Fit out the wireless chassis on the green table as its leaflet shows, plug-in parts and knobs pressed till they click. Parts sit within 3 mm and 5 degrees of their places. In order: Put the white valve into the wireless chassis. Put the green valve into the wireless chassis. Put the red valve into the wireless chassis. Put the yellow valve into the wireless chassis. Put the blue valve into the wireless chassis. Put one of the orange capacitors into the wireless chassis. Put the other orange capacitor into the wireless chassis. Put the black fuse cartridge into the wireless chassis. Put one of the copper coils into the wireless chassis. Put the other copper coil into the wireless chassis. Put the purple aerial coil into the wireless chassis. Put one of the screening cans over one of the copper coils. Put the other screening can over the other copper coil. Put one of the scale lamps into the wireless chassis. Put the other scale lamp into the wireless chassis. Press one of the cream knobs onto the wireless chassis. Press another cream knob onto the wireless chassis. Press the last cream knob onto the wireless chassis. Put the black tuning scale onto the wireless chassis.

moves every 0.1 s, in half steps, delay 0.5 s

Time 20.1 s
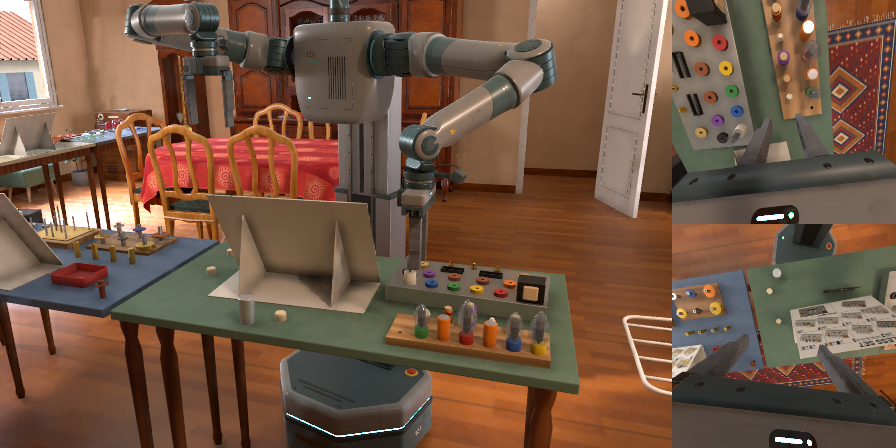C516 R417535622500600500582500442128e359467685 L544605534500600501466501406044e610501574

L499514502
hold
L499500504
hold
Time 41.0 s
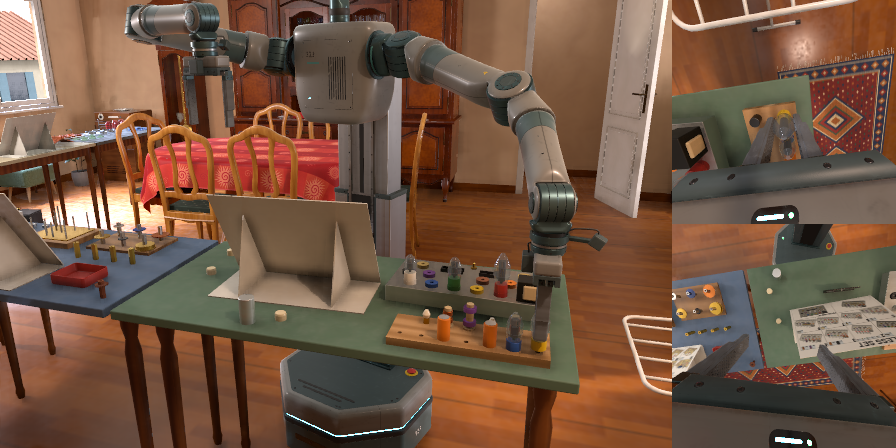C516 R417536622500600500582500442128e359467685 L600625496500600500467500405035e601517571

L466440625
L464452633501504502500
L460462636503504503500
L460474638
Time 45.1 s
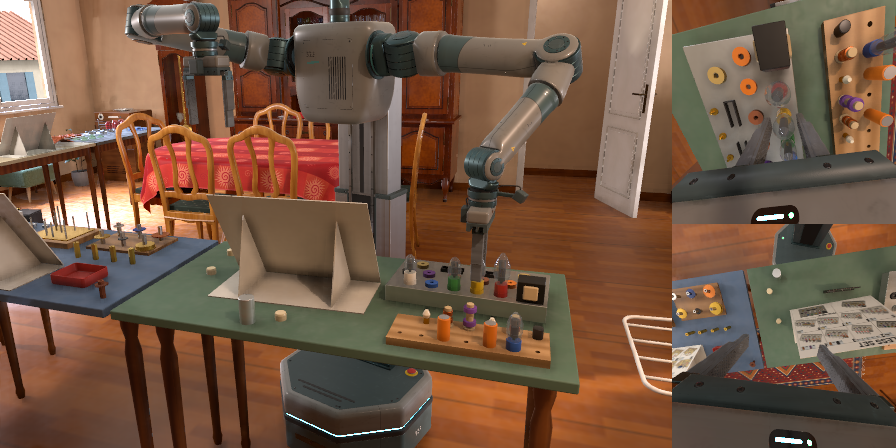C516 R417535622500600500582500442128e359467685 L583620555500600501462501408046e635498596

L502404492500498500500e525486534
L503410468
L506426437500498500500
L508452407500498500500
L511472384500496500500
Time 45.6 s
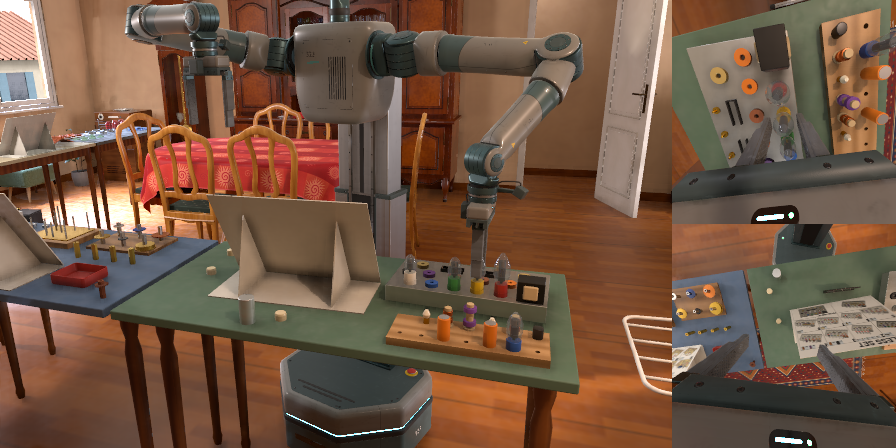C516 R417536622500600500582500442128e359467685 L583616555500600501462500408046e636497598

L511490374e449512433
L512502372499496498500e439510424
L512512372499496498500e427512421
L514520373e419518420
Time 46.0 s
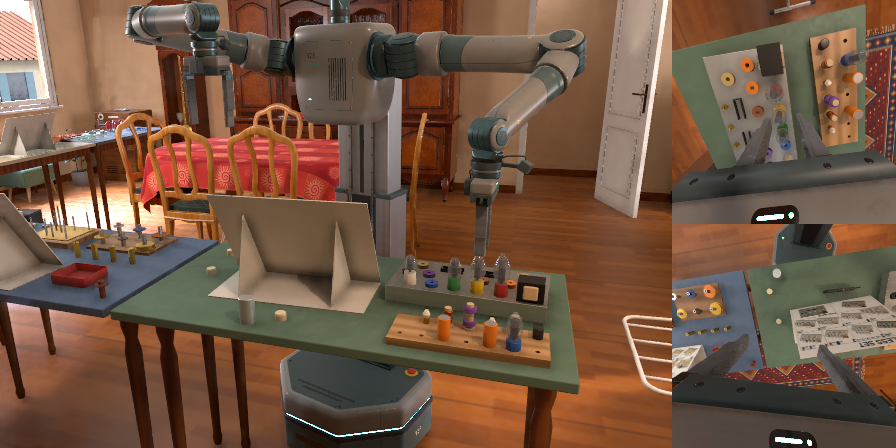C516 R417535622500600500582500442128e359468685 L583602550500600500463500407046e639495602

L513532375496496499500e411524420
L513542385496496499500
L509552413
L506552443
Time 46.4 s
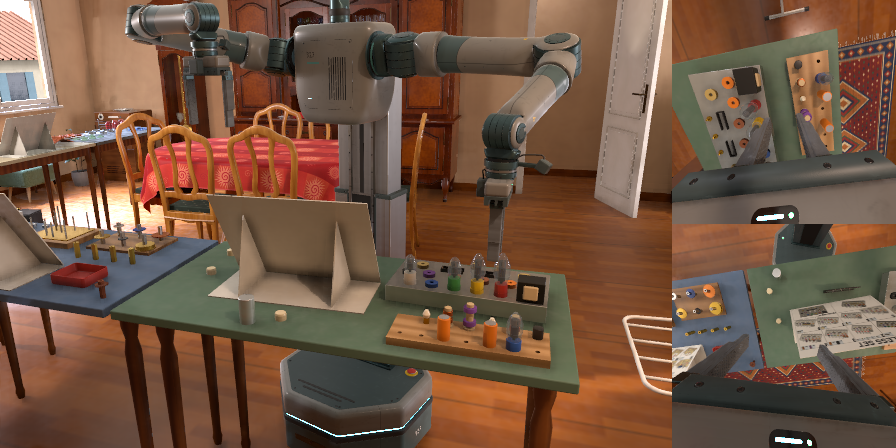C516 R417535621500600500582500442128e359467684 L585599530499600501464501407046e632497593

L505544474497498497500
L503528490
L502514501
hold
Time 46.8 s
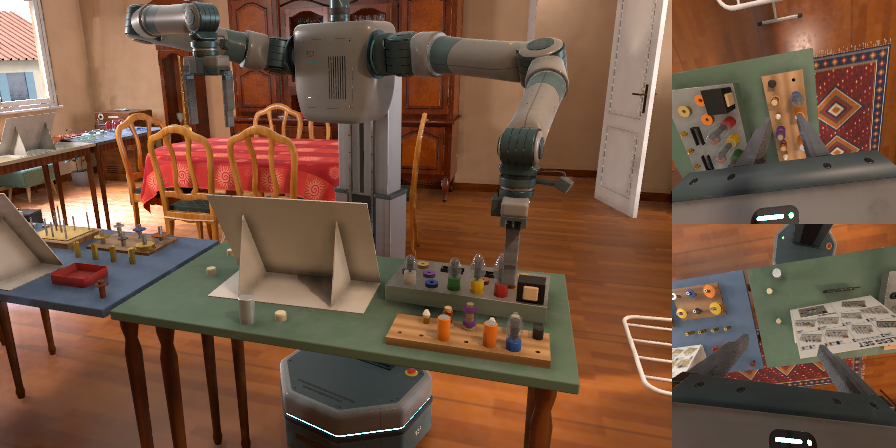C516 R417535622500600500582500442128e359467685 L587604508499600501467501406046e618500579

L501500502500500500500
L499498502
hold
hold
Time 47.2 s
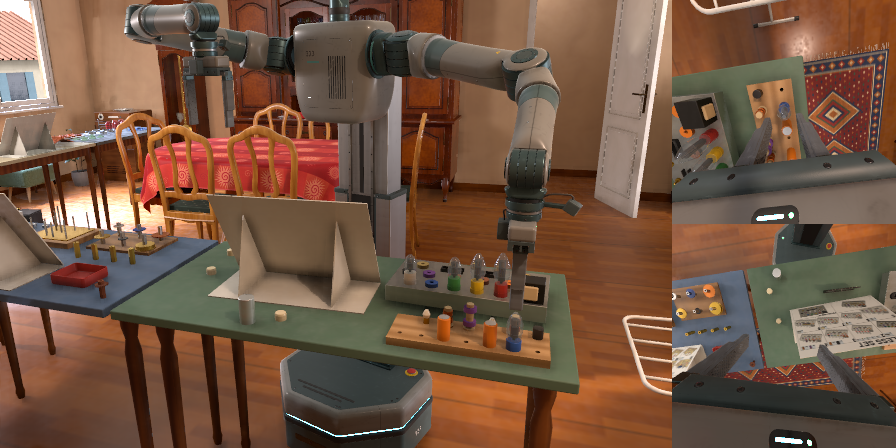C516 R417536622500600500582500442128e359467685 L588612500500600501468501405046e609505574

L499522504
L499548504
L499578504
L501592502
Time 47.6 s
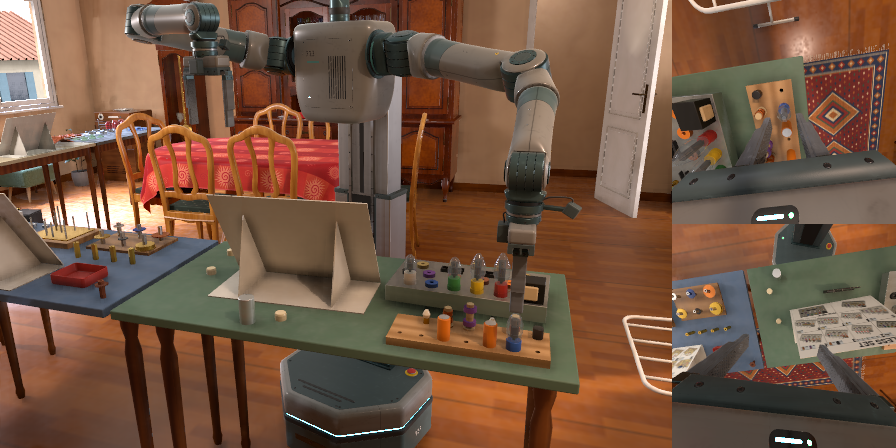C516 R417535622500600500582500442128e359467685 L588613500500600500468500405046e609506574

L501584502
L499564504
L499536504
hold
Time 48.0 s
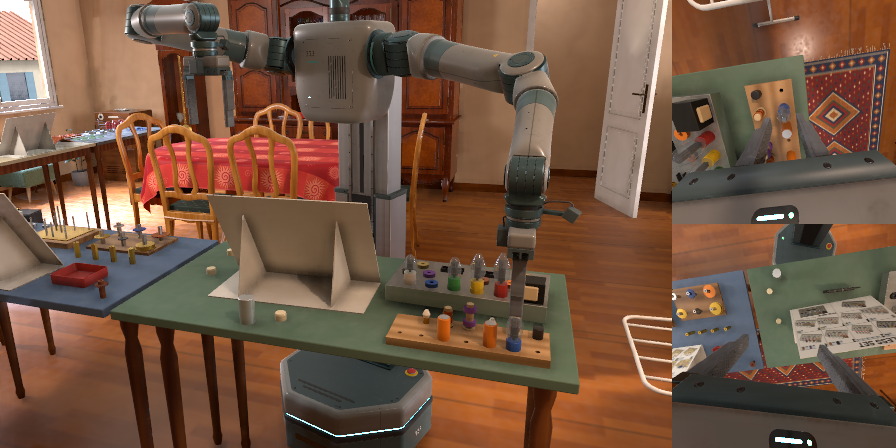C516 R417535622500600500582500442128e359467685 L588616500500600500468500405046e607508573

hold
hold
hold
L501496502500500500460
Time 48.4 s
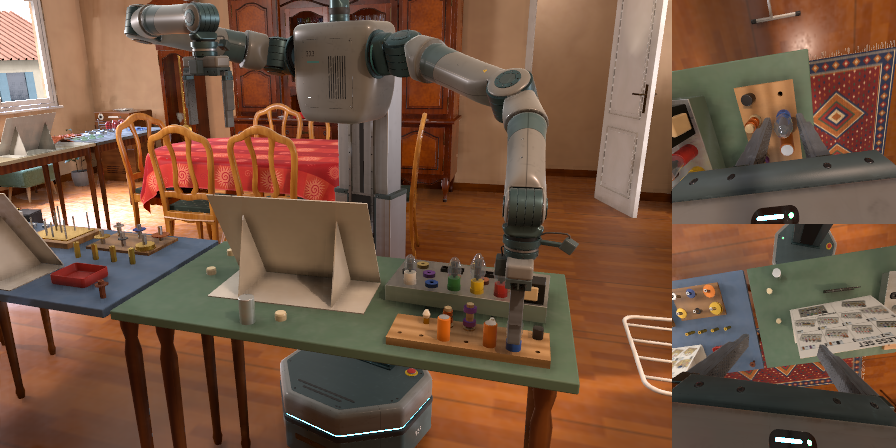C516 R417536621500600500582500442128e359467685 L588631500500600501468501405046e600517571

L501496502500500500460
L501496504500500500468
L499496504
L499492504e495496496
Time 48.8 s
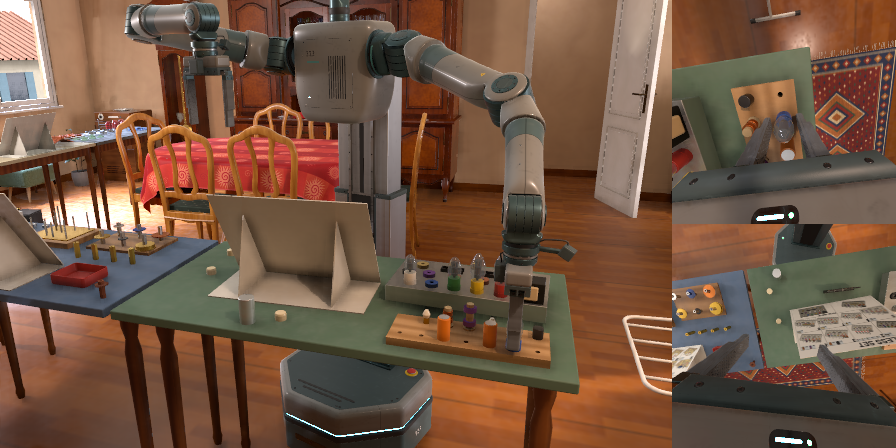C516 R417535622500600500582500442128e359467685 L588633500500600500468501405046e599519571

L499472502e503480497
L499446504
L494424513
L488414528
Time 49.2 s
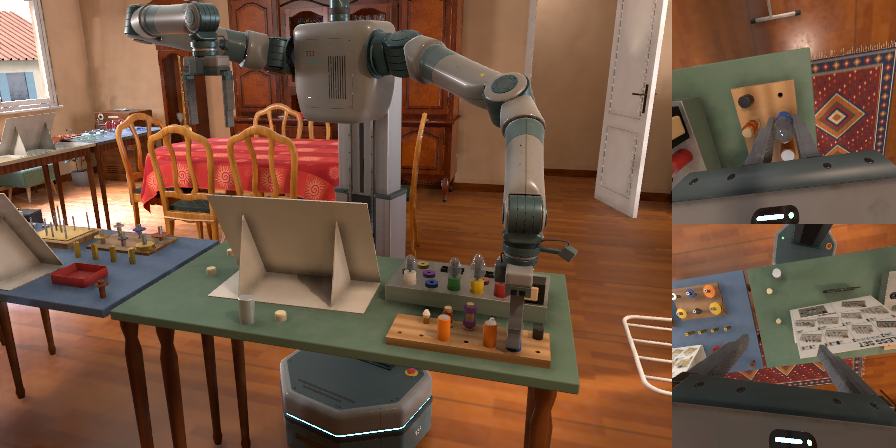C516 R417536622500600500582500442128e359467685 L588633500500600501468501405031e599519571

L476416553500502500500
L465420579
L453430599
L448438608501502502500
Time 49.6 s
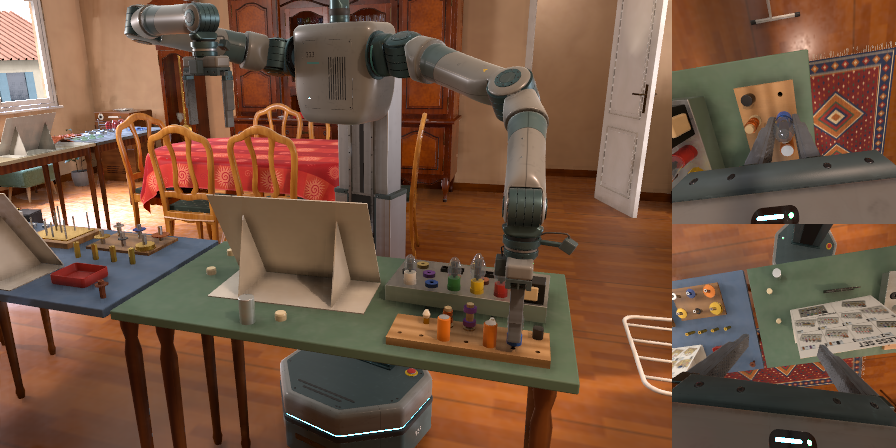C516 R417536622500600500582500442128e359467685 L588628500500600500468500405031e601515571

L446448614501504502500
L445454617
L445462619502504501500
L442468621
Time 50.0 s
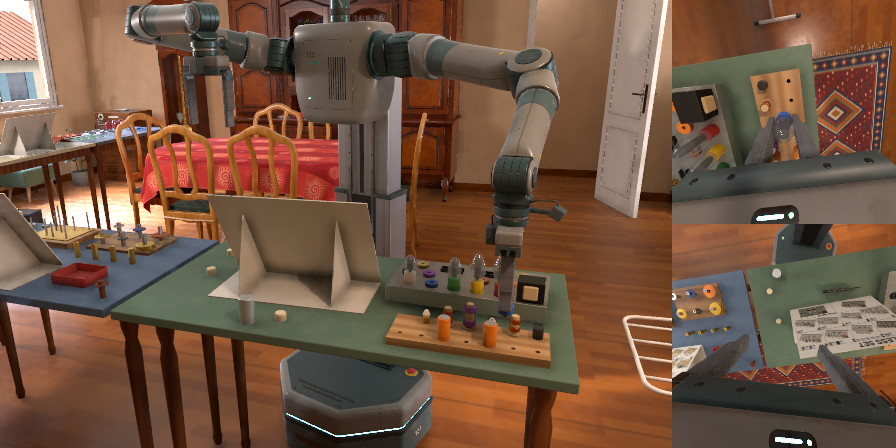C516 R417535622500600500582500442128e359467685 L584615509501600500467500406031e613505576

L442476621
L442484623502502501500
L443496623502504501500
L445510619
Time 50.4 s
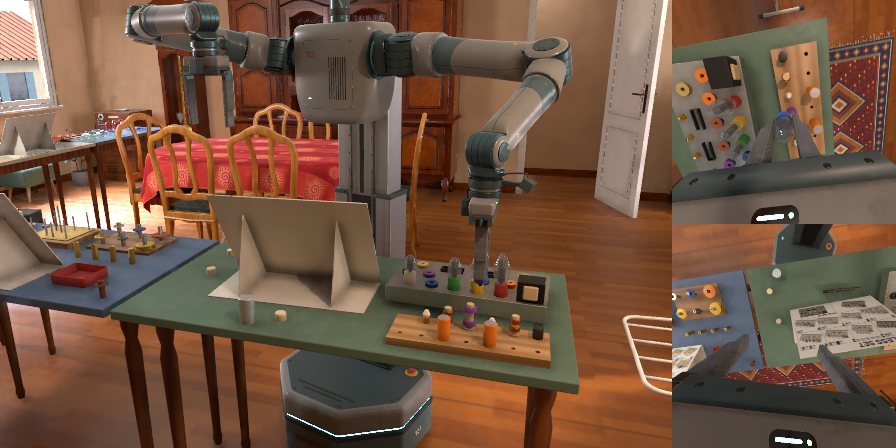C516 R417535622500600500582500442128e359467685 L575606528500600499465499406031e624500585

L452534603502504501500
L462554581e476514474
L477570552e470514468
L488570526e467518470
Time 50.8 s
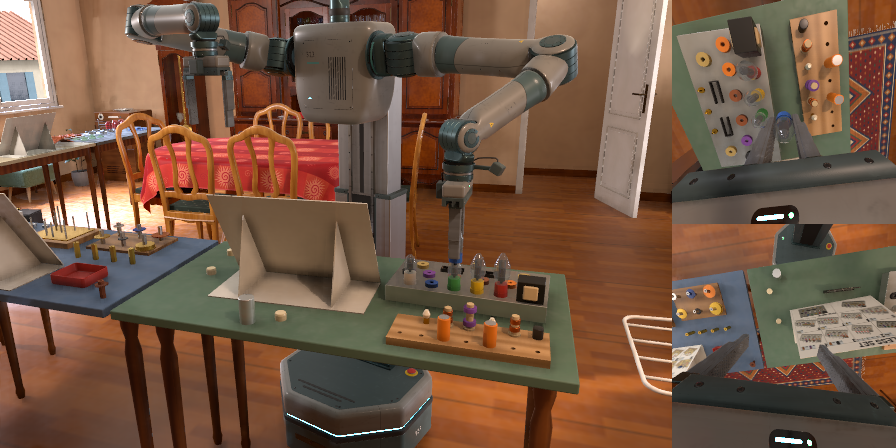C516 R417535622500600500582500442128e359467685 L566603548501600499464499407031e630498590

L497556512
L500536506
L501516504
hold
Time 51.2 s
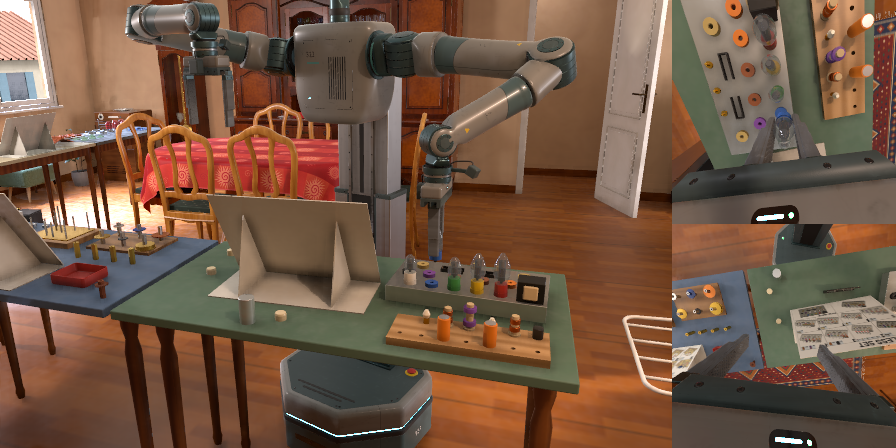C516 R417535622500600500582500442128e359467685 L558609564501600500462500407031e629500589

hold
hold
hold
L499506502
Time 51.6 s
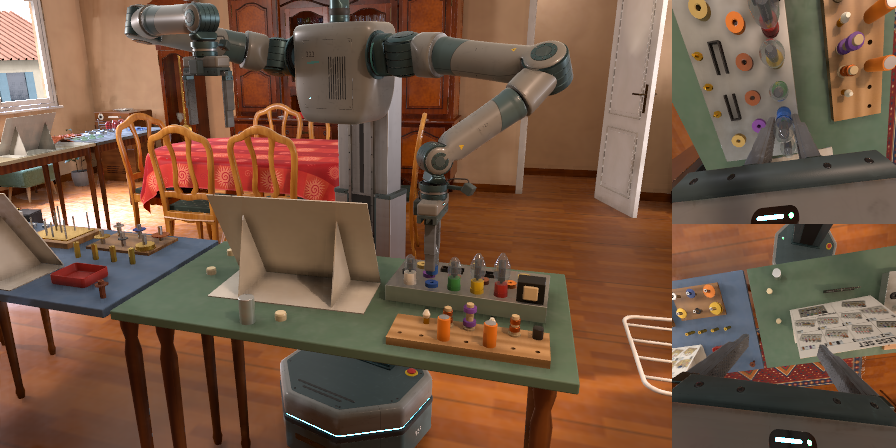C516 R417536622500600500582500442128e359467684 L557619566500600500462500407031e624502585

L499512502
L499520504
L499522502
L499526502
L499526504
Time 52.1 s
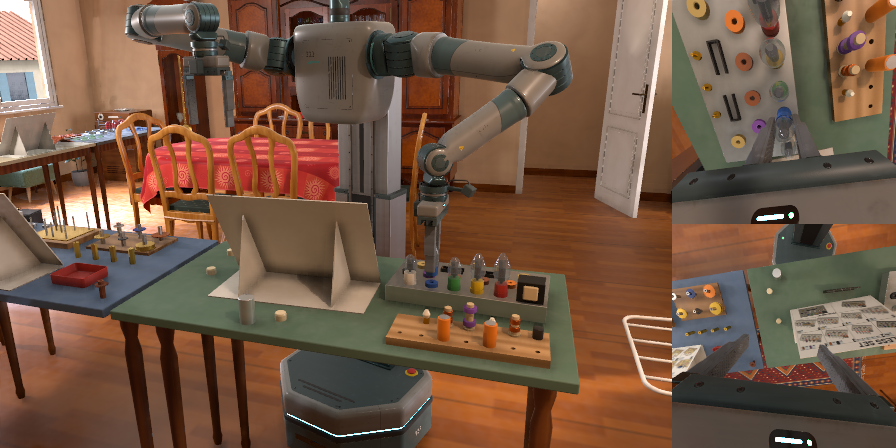C516 R417535622500600500582500442128e359467685 L557619566500600500462500407031e624502585

L499516502
L499504502
L499498502
hold
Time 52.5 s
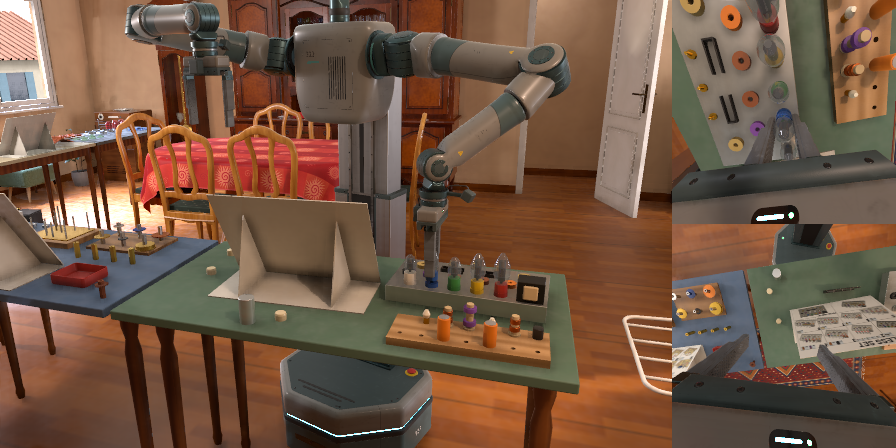C516 R417535622500600500582500442128e359467685 L557623566500600500462500407031e623504584

hold
hold
L499498504500500500515
L499496502500500500511
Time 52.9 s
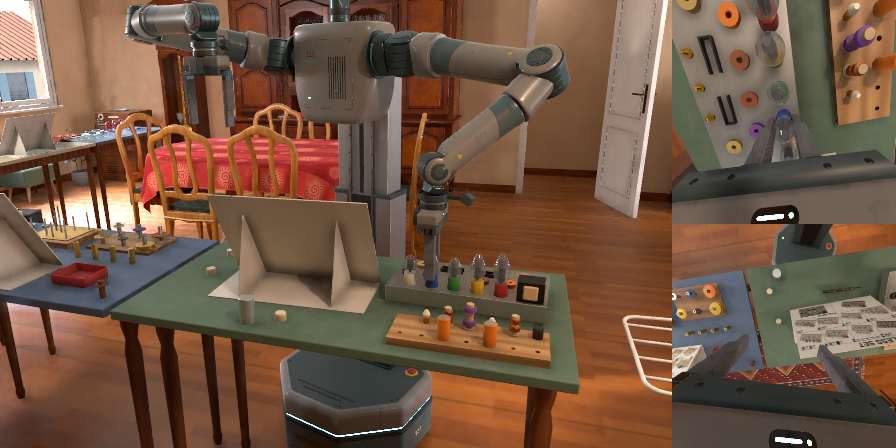C516 R417536622500600500582500442128e359467684 L557624566500600500462500407031e622504583

hold
hold
hold
L501492504
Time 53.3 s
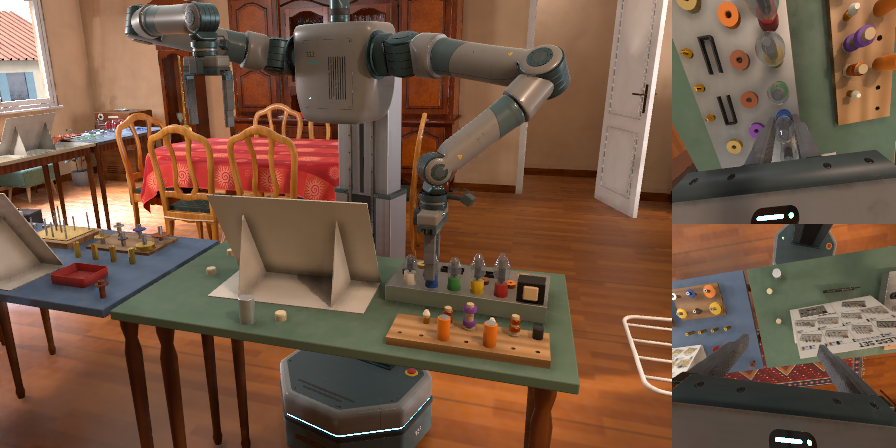C516 R417535622500600500582500442128e359467684 L557624566500600500462500407033e622504584

L501472504
L499444502
L499412502
L499396496
L498406477
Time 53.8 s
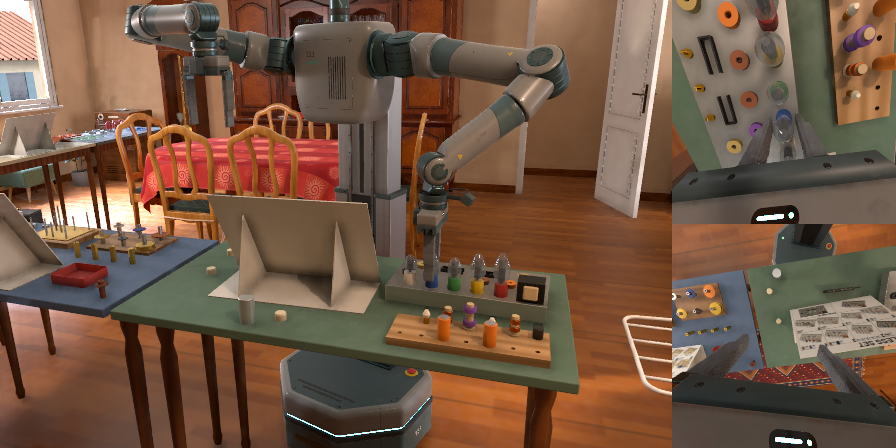C516 R417535622500600500582500442128e359467685 L557624566500600501462501407042e622504584

L498432449500498500500
L495462415
L495484388500496500500
L493502373500496500500
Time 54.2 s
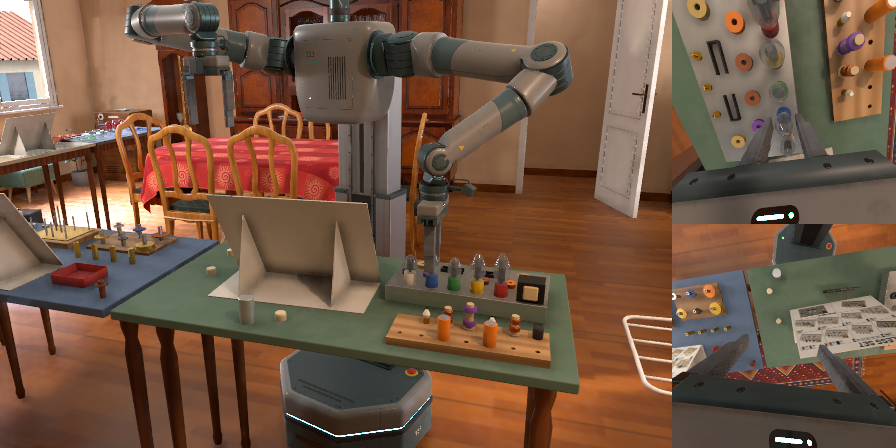C516 R417536622500600500582500442128e359467685 L557617566500600500462500407042e625502586

L494512369e439506445
L494522371498496499500
L494528371498496499500
L495538374496496499500
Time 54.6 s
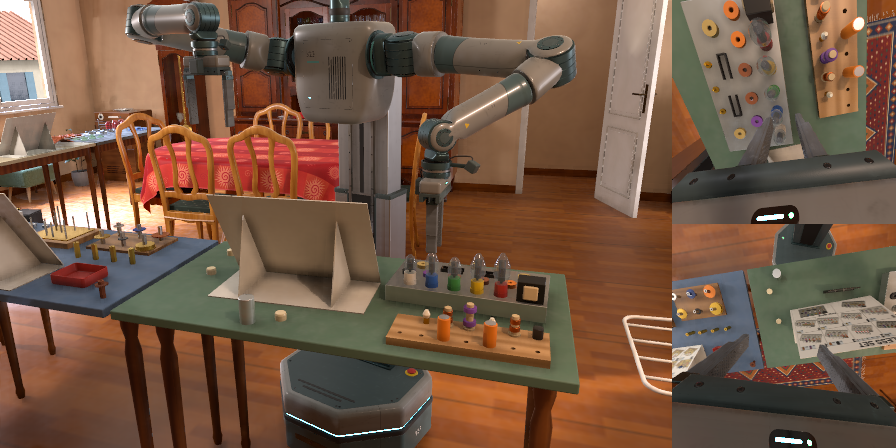C516 R417535622500600500582500442128e359467685 L557604558500600500463500407042e628499588

L495548382496496499500
L498556408
L499558439
L500546471498498499500
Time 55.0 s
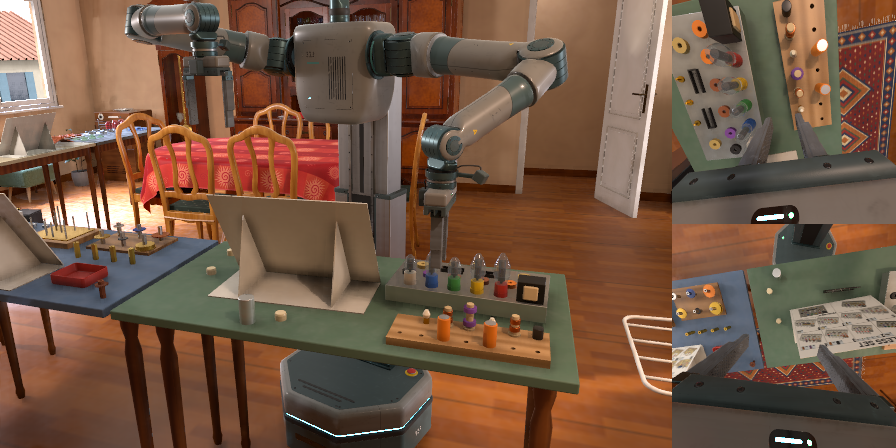C516 R417536621500600500582500442128e359467684 L556606536500600501465501406042e619500580

L498530491
L500514500
hold
hold
